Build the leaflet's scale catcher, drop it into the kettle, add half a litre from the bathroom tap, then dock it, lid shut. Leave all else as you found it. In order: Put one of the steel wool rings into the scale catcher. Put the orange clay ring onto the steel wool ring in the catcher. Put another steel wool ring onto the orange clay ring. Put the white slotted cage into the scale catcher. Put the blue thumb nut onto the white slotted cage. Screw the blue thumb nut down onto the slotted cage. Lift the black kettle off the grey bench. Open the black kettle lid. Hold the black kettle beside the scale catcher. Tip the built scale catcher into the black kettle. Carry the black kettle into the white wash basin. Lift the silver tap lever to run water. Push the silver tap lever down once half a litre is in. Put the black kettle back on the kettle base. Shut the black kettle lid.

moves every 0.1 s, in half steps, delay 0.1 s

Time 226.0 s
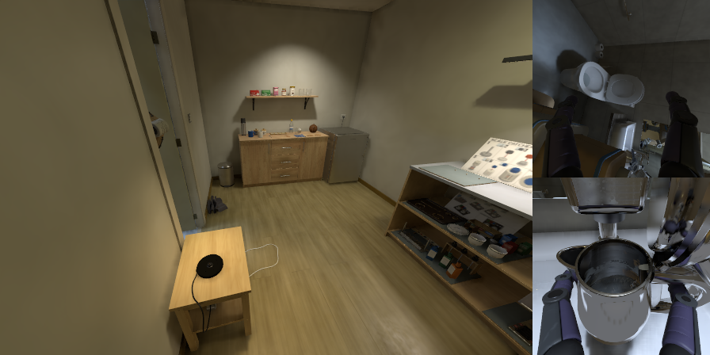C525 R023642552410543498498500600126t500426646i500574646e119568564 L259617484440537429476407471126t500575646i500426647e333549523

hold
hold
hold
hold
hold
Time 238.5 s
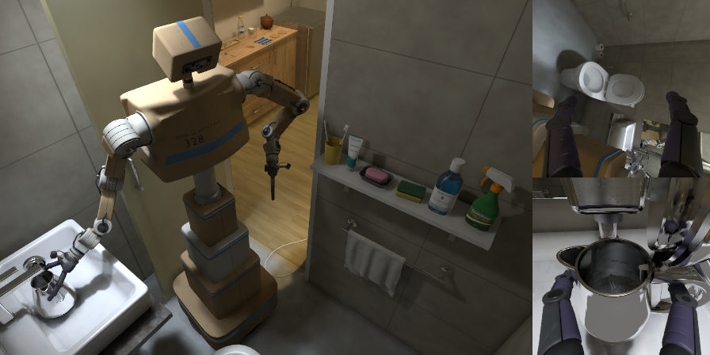C541 R275797432433543439433500574126t500426646i500574646e340724504 L498772534501537407501407463126t500575646i500426647e528704613

hold
hold
hold
hold
hold
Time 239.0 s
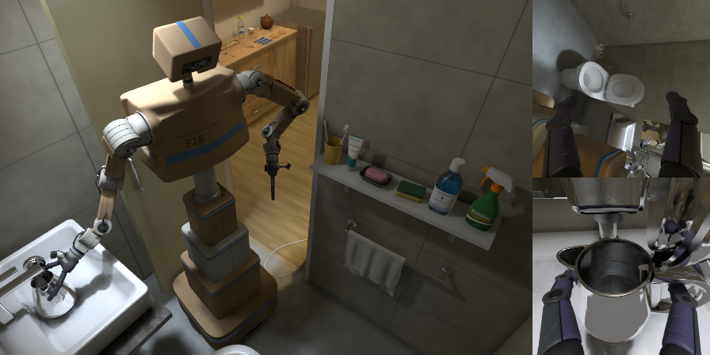C541 R275797432433543439433500574126t500426646i500574646e340724504 L498772534501537407501407463126t500575646i500426647e528704613

hold
hold
hold
hold
hold
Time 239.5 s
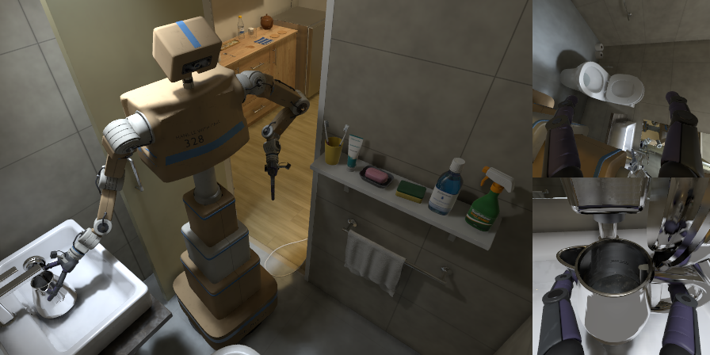C541 R275797432433543439433500574126t500426646i500574646e340724504 L498772534501537407501407463126t500575646i500426647e528704613

hold
hold
hold
hold
hold
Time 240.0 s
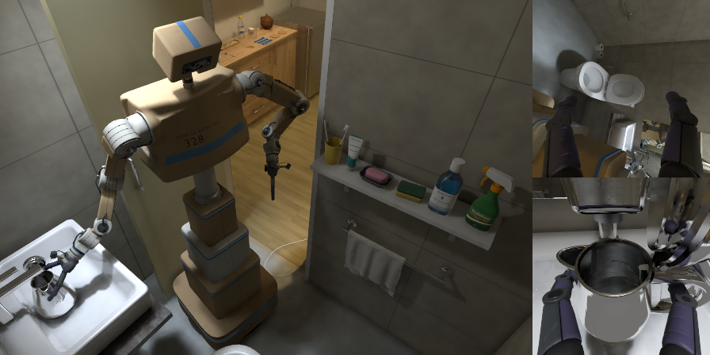C541 R275797432433543439433500574126t500426646i500574646e340724504 L498772534501537407501407463126t500575646i500426647e528704613

hold
hold
hold
hold
hold
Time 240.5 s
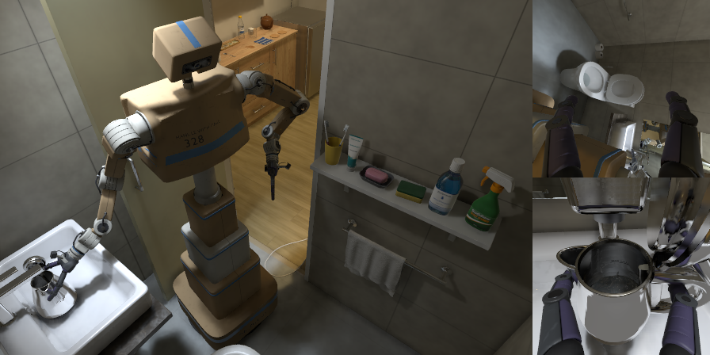C541 R275797432433543439433500574126t500426646i500574646e340724504 L498772534501537407501407463126t500575646i500426647e528704613

hold
hold
hold
hold
hold
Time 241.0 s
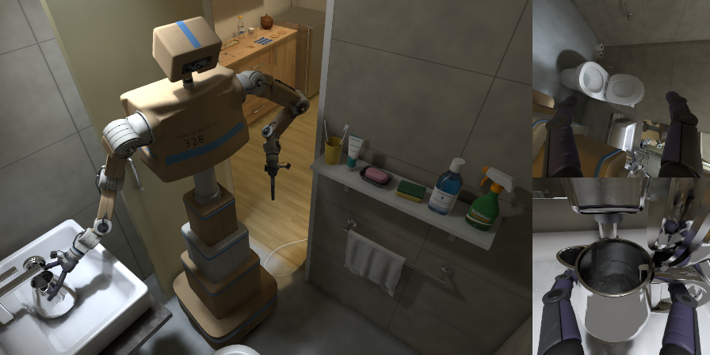C541 R275797432433543439433500574126t500426646i500574646e340724504 L498772534501537407501407463126t500575646i500426647e528704613

hold
hold
hold
hold
hold
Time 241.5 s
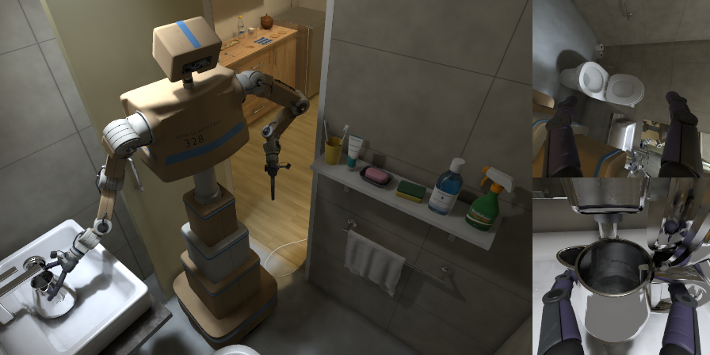C541 R275797432433543439433500574126t500426646i500574646e340724504 L498772534501537407501407463126t500575646i500426647e528704613

hold
hold
hold
hold
hold
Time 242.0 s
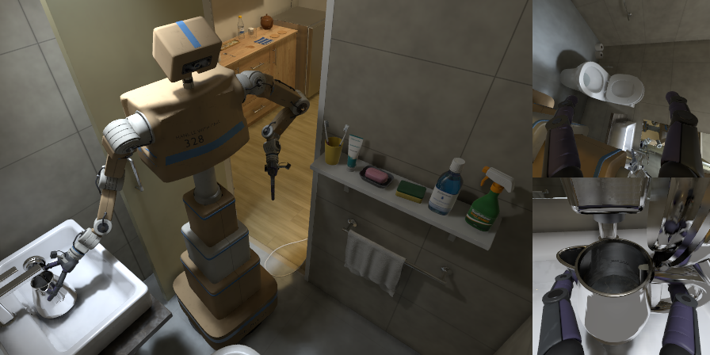C541 R275797432433543439433500574126t500426646i500574646e340724504 L498772534501537407501407463126t500575646i500426647e528704613

hold
hold
hold
hold
hold
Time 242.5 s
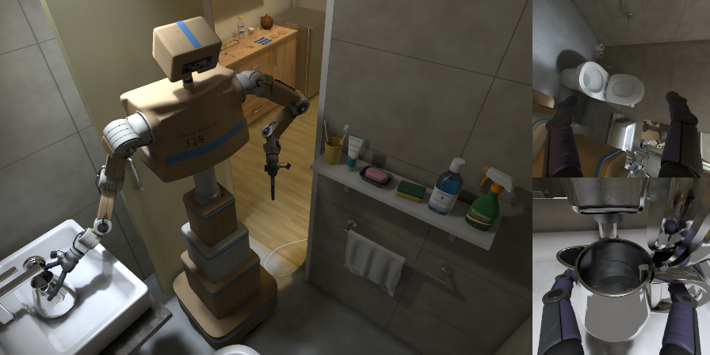C541 R275797432433543439433500574126t500426646i500574646e340724504 L498772534501537407501407463126t500575646i500426647e528704613

hold
hold
hold
hold
hold
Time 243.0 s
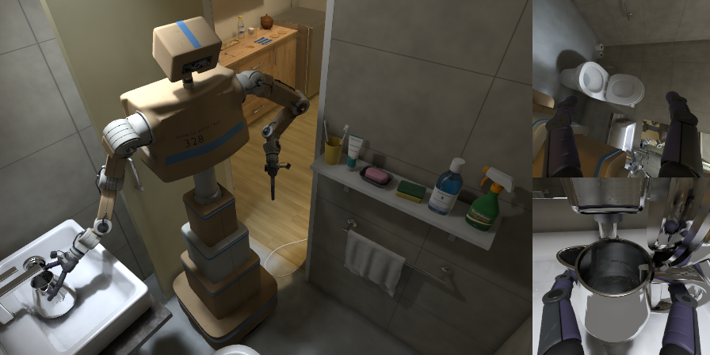C541 R275797432433543439433500574126t500426646i500574646e340724504 L498772534501537407501407463126t500575646i500426647e528704613

hold
hold
hold
hold
hold
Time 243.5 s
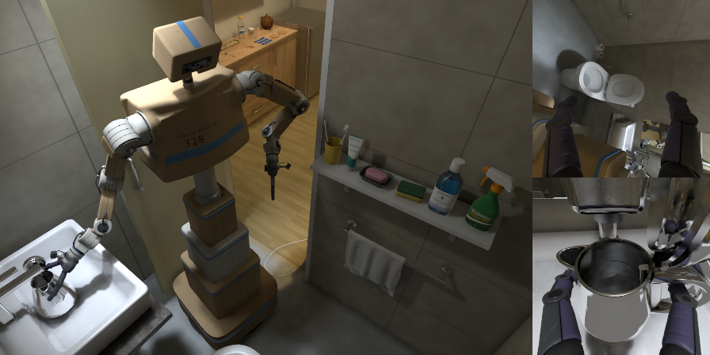C541 R275797432433543439433500574126t500426646i500574646e340724504 L498772534501537407501407463126t500575646i500426647e528704613

hold
hold
hold
hold
hold
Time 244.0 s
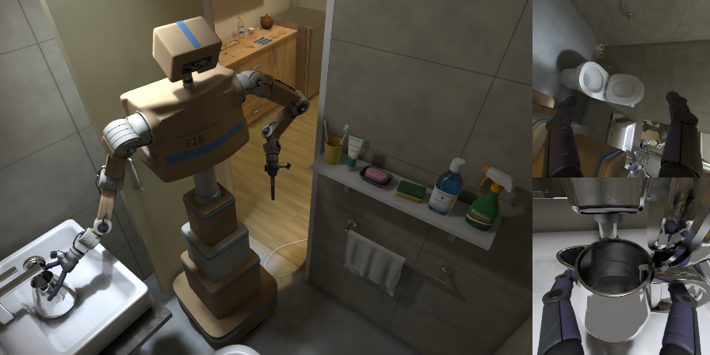C541 R275797432433543439433500574126t500426646i500574646e340724504 L498772534501537407501407463126t500575646i500426647e528704613

hold
hold
hold
hold
hold
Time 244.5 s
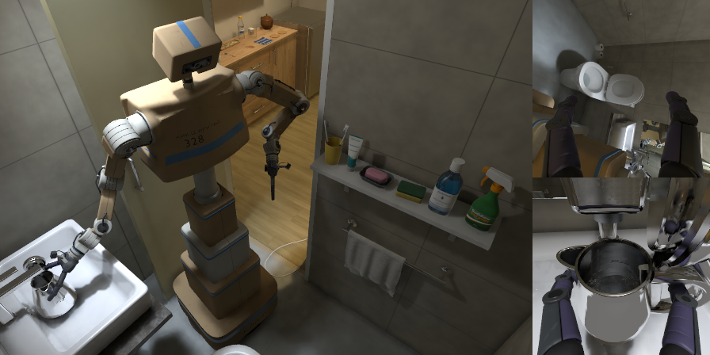C541 R275797432433543439433500574126t500426646i500574646e340724504 L498772534501537407501407463126t500575646i500426647e528704613

hold
hold
hold
hold
hold
